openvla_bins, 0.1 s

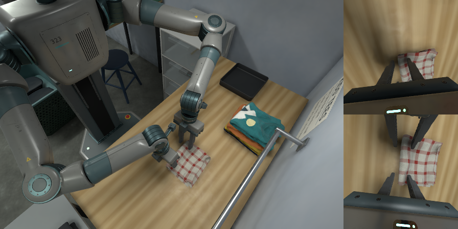R -7 211 840, 19 51 84, 73 50 -47, 45. L 67 138 887, -3 73 69, 75 47 -46, 46. Base. Camera 1608, 0 -57 -82

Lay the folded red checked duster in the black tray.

128 129 129 128 128 128 89 128 129 129 128 128 128 91 128 128 128
